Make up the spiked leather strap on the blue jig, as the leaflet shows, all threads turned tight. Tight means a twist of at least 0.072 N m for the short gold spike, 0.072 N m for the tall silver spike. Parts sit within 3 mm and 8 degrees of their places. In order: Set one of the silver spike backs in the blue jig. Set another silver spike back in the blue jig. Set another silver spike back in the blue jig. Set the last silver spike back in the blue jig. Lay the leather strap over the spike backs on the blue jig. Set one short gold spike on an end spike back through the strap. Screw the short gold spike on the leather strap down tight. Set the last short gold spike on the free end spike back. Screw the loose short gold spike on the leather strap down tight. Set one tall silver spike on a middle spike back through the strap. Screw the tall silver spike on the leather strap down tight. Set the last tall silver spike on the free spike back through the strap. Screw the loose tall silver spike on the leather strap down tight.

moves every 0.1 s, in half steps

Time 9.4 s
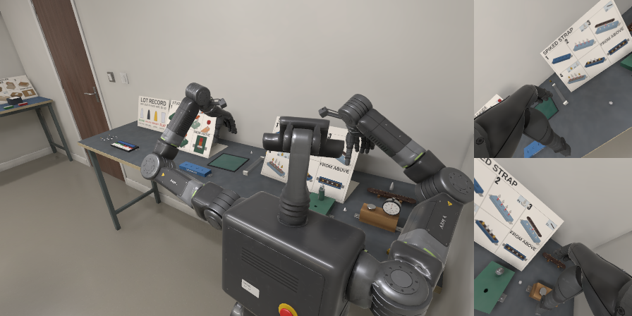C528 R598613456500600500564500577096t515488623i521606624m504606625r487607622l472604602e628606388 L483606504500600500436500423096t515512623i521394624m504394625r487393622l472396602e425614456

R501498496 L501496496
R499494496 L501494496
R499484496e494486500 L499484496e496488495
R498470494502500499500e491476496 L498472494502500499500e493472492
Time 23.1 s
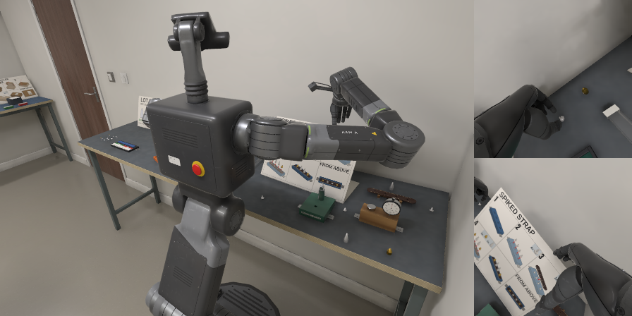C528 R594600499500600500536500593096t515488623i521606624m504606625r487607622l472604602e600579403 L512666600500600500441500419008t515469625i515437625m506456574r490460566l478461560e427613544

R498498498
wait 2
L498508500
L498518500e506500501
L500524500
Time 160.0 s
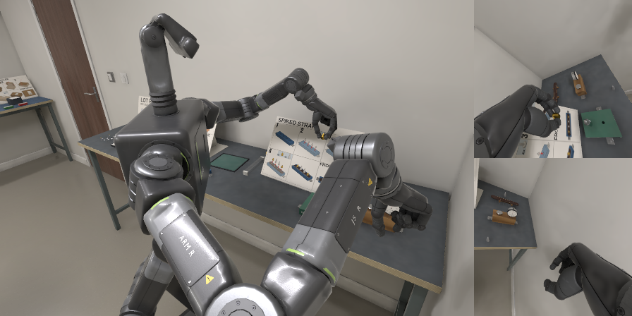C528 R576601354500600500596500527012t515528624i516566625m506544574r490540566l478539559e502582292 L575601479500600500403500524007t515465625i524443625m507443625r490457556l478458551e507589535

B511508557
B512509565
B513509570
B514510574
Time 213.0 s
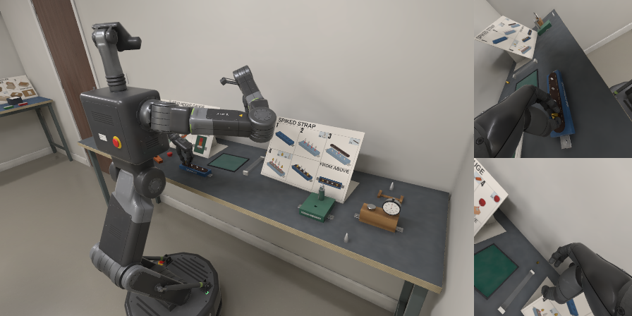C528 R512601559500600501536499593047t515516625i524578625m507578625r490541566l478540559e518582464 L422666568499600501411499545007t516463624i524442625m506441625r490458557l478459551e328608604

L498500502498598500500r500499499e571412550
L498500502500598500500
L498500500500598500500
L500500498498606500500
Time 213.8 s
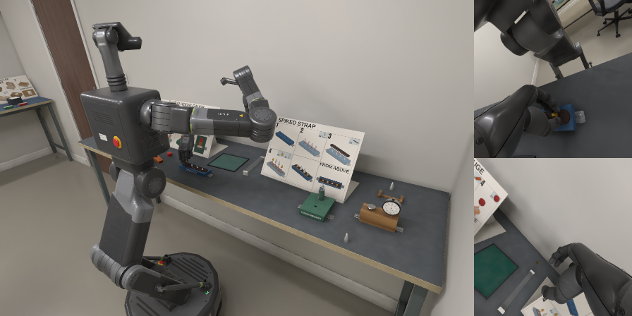C528 R512601559500600501536499593047t515516625i524578625m507578625r490541566l478540559e518582464 L422666568501600500533500595006t516463624i524442625m506441625r490457556l478459551e360597610

L498500498500620502500e607488474
L498500498502620502500e602472473
L498500498502620502500
L496500499502618502500e581474469
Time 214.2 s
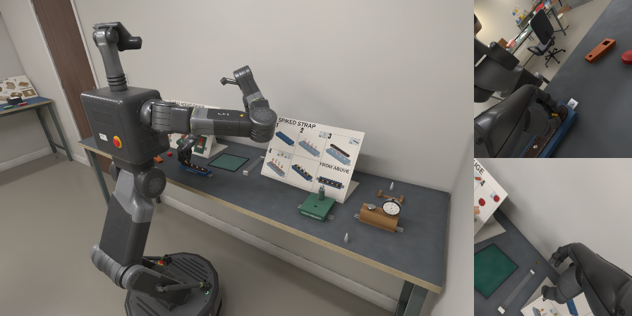C528 R512601559500600501536499593047t515516625i524578625m507578625r490541566l478540559e518582464 L422666568501600500590500543006t516463624i524442625m506441625r490457556l478459551e379594606

L496500499502620500500t499490497m500504498
L496500501502620500500
L498500500502616502500e548474477
L498498500502600502500
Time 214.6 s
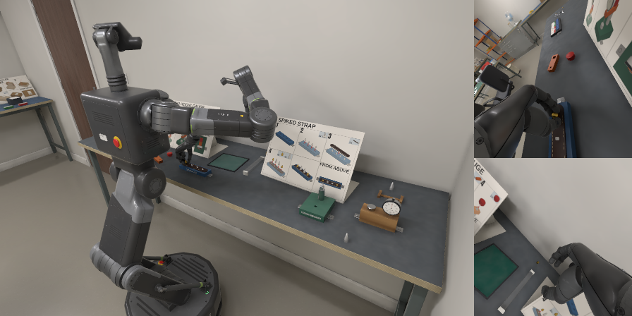C528 R512601559500600501536499593047t515516625i524578625m507578625r490541566l478540559e518582464 L422667568501600500594499467007t516464624i524442625m506442624r490457556l478459551e390589601

L498498500500580502500
L496500501500548500500
Lt499491498m500503499
Lt499492498i499504499m500502499
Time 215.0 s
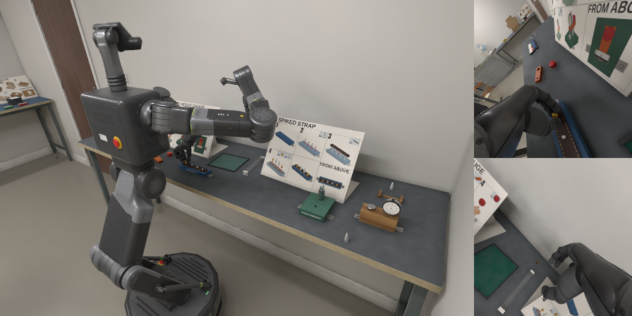C528 R512601559500600501536499593047t515516625i524578625m507578625r490541566l478540559e518582464 L422666568500600500581500441007t515464625i524442625m506442625r490457556l478459551e393586600

Lt499491498
Lt500489497m500503499
Lt500494498i500502499m500502499
Lt500499500i500501500m500501500
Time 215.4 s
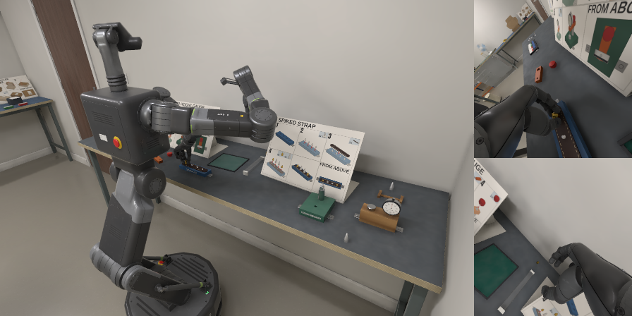C528 R512601559500600501536499593047t515516625i524578625m507578625r490541566l478540559e518582464 L422666568500600500581500441007t516464625i524442625m506442624r490457556l478459551e393586600

L496500499500496500500t500501500i500499500m500499500
Lt500502500i500498500m500498500
L498498500500492500500t500502500i500497500m500497500
L498498500500482500500t500502500i500497500m500497500
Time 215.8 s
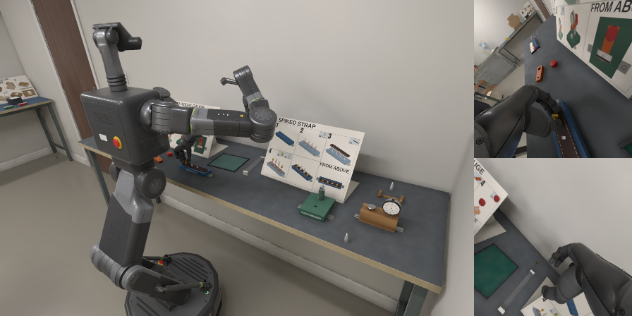C528 R512601559500600501536499593047t515516625i524578625m507578625r490541566l478540559e518582464 L422666568500600500583500444013t515467625i524440625m506440625r490457556l478459551e393586600

L498496500500464500500t500506499i500495500m500494500r500502502l500501502
L498496498500442500500m500496500r500502506l500501503
L498496498500420498500t500503499i500497500r500500505l501503504
L498498498500400498500m500499501r500500503l501501505e467520516
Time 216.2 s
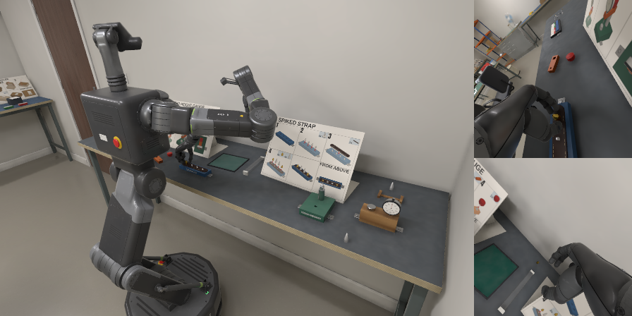C528 R512601559500600501536499593047t515516625i524578625m507578625r490541566l478540559e518582464 L422666568501600500599500483022t515472624i524436625m506435625r490459561l478461555e390589601

L496498501500388500500i500499500r500500502
L496498501500384500500r500500502l500499503
L496498499500382500500r500500502l500500502e431520530
L496498499500382498500r500500502
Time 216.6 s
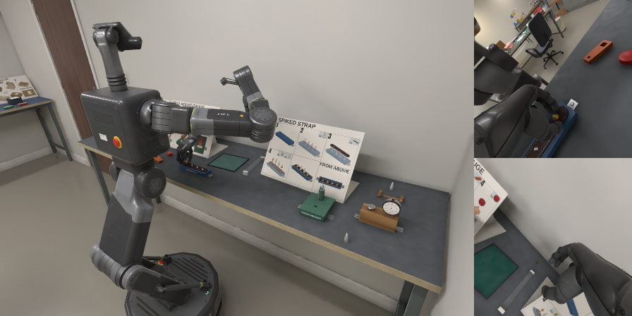C528 R512601559500600501536499593047t515516625i524578625m507578625r490541566l478540559e518582464 L422666568500600501582500558022t515472624i524435625m506434625r490459564l478461559e380593605

L498498500500382498500r500500502
L496498499500382498500e404510528
L496498499500384498500r500501501
L498498498500384498500r500501501
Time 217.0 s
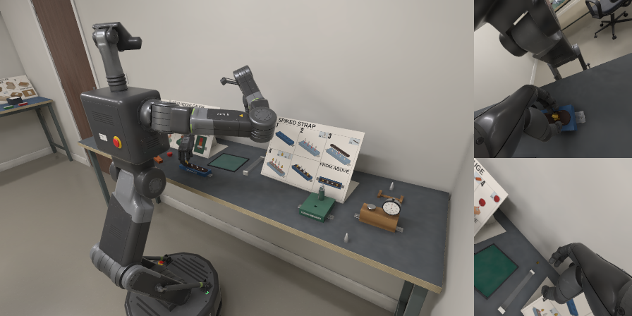C528 R512601559500600501536499593047t515516625i524578625m507578625r490541566l478540559e518582464 L422666568499600501516499599022t515472624i524435625m506434625r490460565l478461559e362595611

L498498498500384498500e394498514
L498498498500384498500
L498498498499388496500
L497498497499394496500e414508493
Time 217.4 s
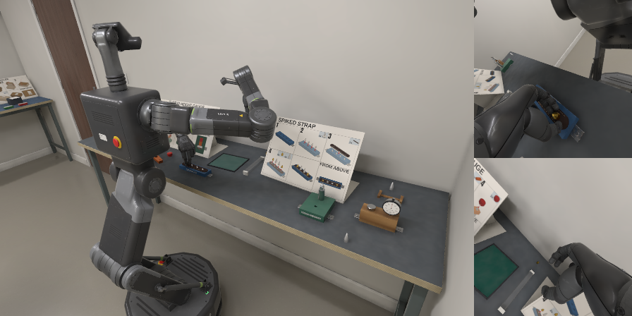C528 R512601559500600501536499593047t515516625i524578625m507578625r490541566l478540559e518582464 L422666568499600501443499582022t515472624i524435625m506434625r490460566l478461559e343595612

L499496494499404496500e421540479
L498498492500404498500e423576460
L499498496502404498500e432594446
L498498498502398500500
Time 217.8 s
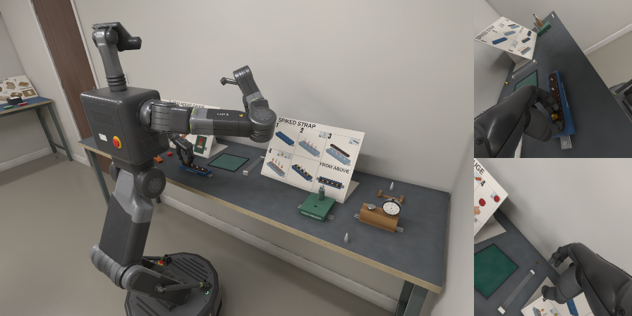C528 R512601559500600501536499593047t515516625i524578625m507578625r490541566l478540559e518582464 L422666568499600500405499531022t515472624i524435625m506434625r490460566l478461559e328607605

L500498500502394500500
L502498500502388498500
L504496499503384497500
L502496500504382499500
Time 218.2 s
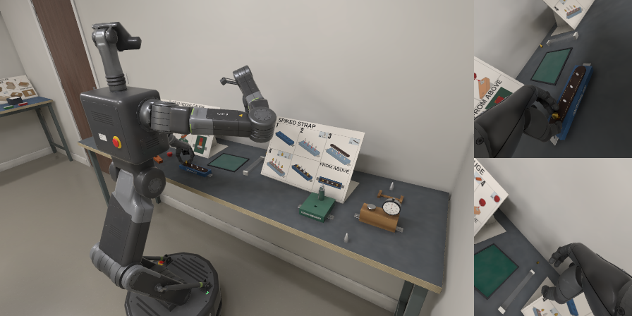C528 R512601559500600501536499593047t515516625i524578625m507578625r490541566l478540559e518582464 L422666568500600499409499458022t515472624i524435625m506434625r490460566l478461559e327623594

L502496500502380500500
L500496500502388500500e582584418
L500496498502408500500
L500496498502438502500
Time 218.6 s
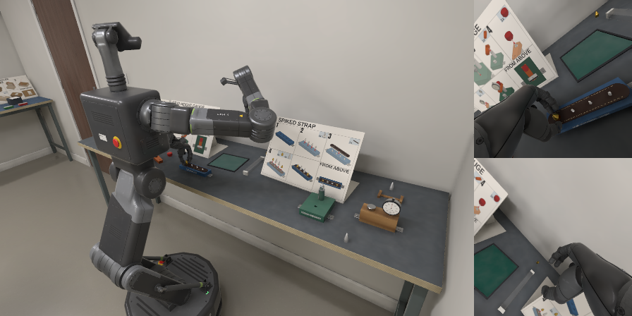C528 R512601559500600501536499593047t515516625i524578625m507578625r490541566l478540559e518582464 L422666568501600499457499410022t515472624i524435625m506434625r490460566l478461559e340639579

L500496498502468502500
hold
hold
hold
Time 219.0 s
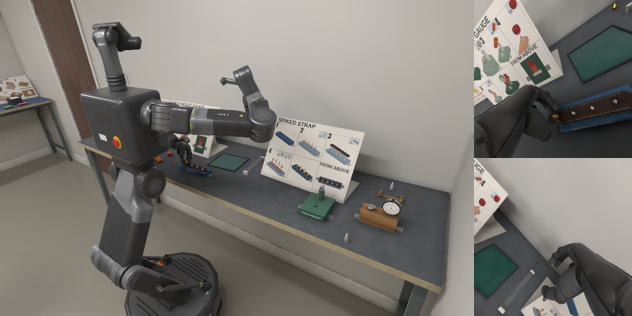C528 R512601559500600501536499593047t515516625i524578625m507578625r490541566l478540559e518582464 L422666568500600500464500407022t515472624i524435625m506434625r490460566l478461559e344642576

Lt500499500i500502500m500503500
Lt500496500i500505500m500505500
Lm500505500
Li500505500m500506500
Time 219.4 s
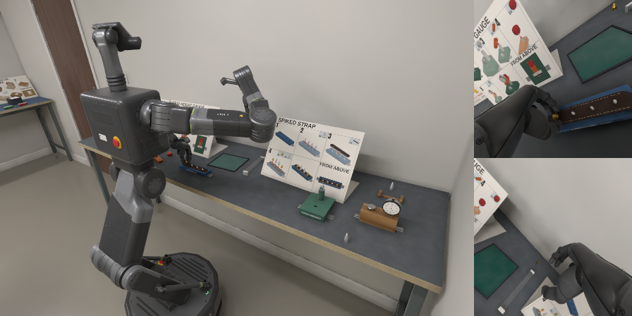C528 R512601559500600501536499593047t515516625i524578625m507578625r490541566l478540559e518582464 L422666568500600500464500407014t515469624i524439625m506439626r490460566l478461559e345642576

Lt500497500i500505500m500506500
Li500505500m500506500
Lt499497500i500505500m500501499
Lt499501500i500505500m500500499
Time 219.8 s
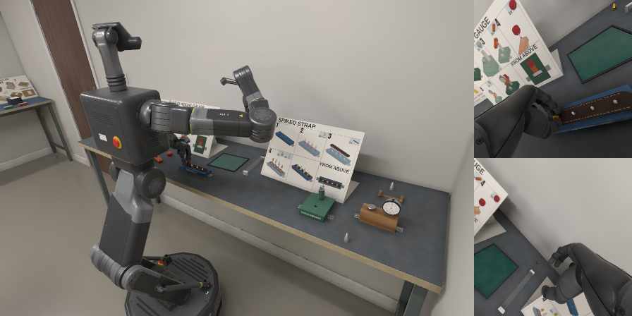C528 R512601559500600501536499593047t515516625i524578625m507578625r490541566l478540559e518582464 L422666568500600500464500407009t515468624i524445626m507443626r490460566l478461559e345642576

Lt500499500m500502499
Lt500495499i499502499m500505499
Lt501491498m499506499r500500497l501500498
hold
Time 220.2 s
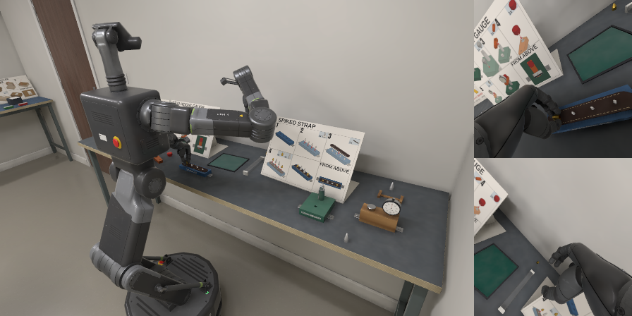C528 R512601559500600501536499593047t515516625i524578625m507578625r490541566l478540559e518582464 L422666568500600500464500407007t515467624i524446625m506444626r490460564l479461558e345642576

Lt501491498i499503499r500500497l501500497
L496500501500510500500m500505498r500500497
L498502500500526500500t500492498l500500498
L496502501500550500500r500500497l500500498
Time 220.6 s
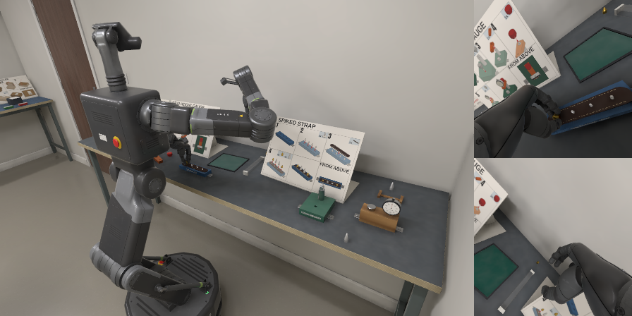C528 R512601559500600501536499593047t515516625i524578625m507578625r490541566l478540559e518582464 L423666568500600500454500411007t516467625i524446626m506445626r490460561l479461555e343641577

L496502501500570500500t499491497i499504498m500506497l500499498e445452558
L496502501500592500500t499490497i499505498r500499497l501499498
L496504501500606500500l500499498
L496502499498616500500r500499498l500499498
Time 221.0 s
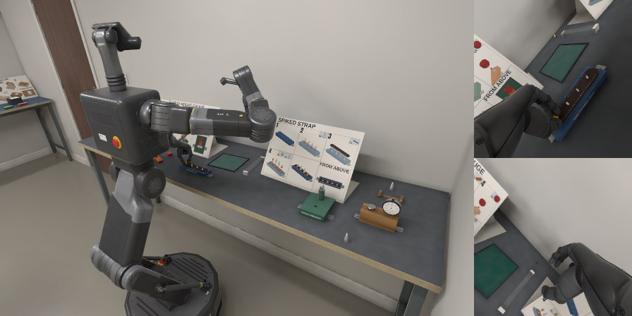C528 R512601559500600501536499593047t515516625i524578625m507578625r490541566l478540559e518582464 L422666568499600501411500455006t516467624i524446625m506445626r490459558l479459553e331630589

L496502499498618500500t499489497e456398576
L496502499498614500500r500499499l500499499
L496502501498610498500
L496502501498604498500e524418552
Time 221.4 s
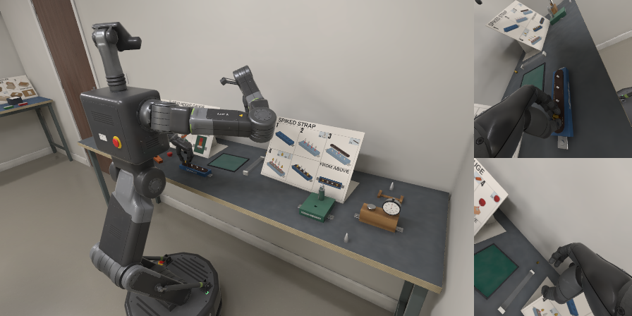C528 R512601559500600501536499593047t515516625i524578625m507578625r490541566l478540559e518582464 L422666567499600501404499528006t516466624i524446625m506444626r490459557l478458551e327612602

L498502500498600498500r499499499e551410554
L496502501498598500500e570414548
L497502503498598500500
L497502503500600500500
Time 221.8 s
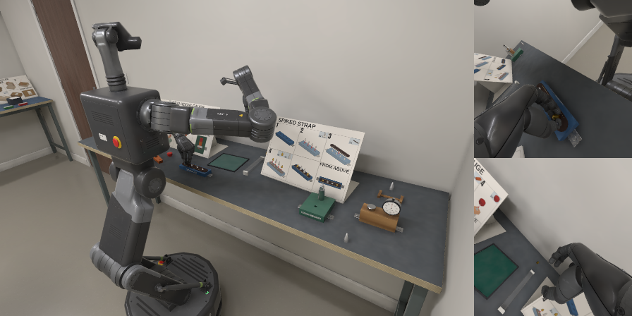C528 R512601559500600501536499593047t515516625i524578625m507578625r490541566l478540559e518582464 L422666568500600501441499581006t516466624i524446625m506444626r490458556l478458551e338597611

L498502502500604500500
L498502500500612500500e598500498
L498502500498620502500
L498502500498620502500
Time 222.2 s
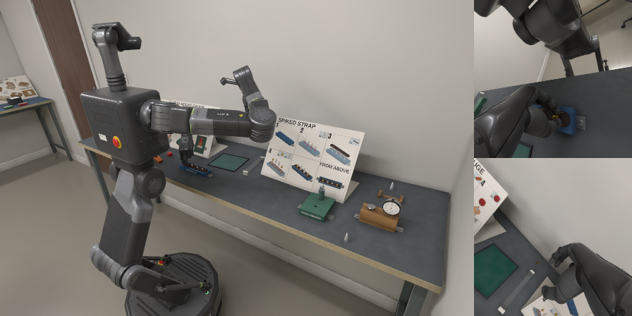C528 R512601559500600501536499593047t515516625i524578625m507578625r490541566l478540559e518582464 L422666568501600501511499599006t516466624i524446625m506444626r490458556l478458551e355596611

L498502500500620502500e610494479
L498502500500618502500
L498502500500620502500e601474473
L498502500500620502500
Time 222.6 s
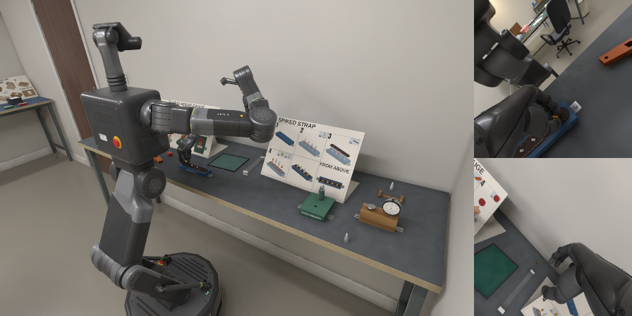C528 R512601559500600501536499593047t515516625i524578625m507578625r490541566l478540559e518582464 L422666568501600500579500562006t516466624i524446625m506444626r490458556l478458551e374594607

L498502500502620500500e581472469
L498502500502620500500
L498502500502620502500
L498502500502618502500e551474474
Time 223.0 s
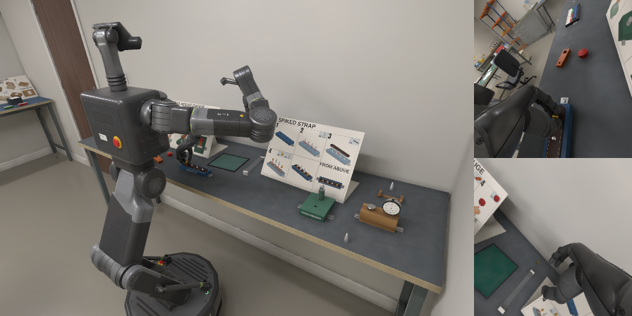C528 R512601559500600501536499593047t515516625i524578625m507578625r490541566l478540559e518582464 L422666568501600500599499487006t516466624i524446625m506444626r490458556l478458551e388590602

L498500498502604502500
L498500498500582502500
L498502498500550502500
hold
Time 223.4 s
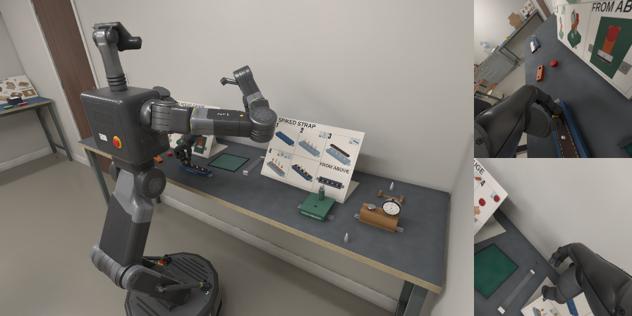C528 R512601559500600501536499593047t515516625i524578625m507578625r490541566l478540559e518582464 L422666568500600500582500443006t516466624i524446625m506444626r490458556l478458551e393585600

L498502500502506500500
hold
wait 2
L498500500500500500500t499494498i500502499m500504498
Lt500499500i500501500m500501500
